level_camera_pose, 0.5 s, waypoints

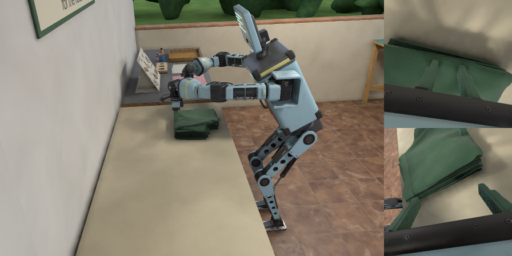R -41 847 2110, 4 64 -76, -98 19 10, 110. L -126 891 1883, -3 100 -1, -6 1 100, 38. Base. Camera 1764, -1 46 89, 100 3 0
R490712777504564424402519510110 L468723721497600499494501600038 B500500500

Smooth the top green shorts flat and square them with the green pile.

R492717779505549413400502496110 L468725721497600499494501600037
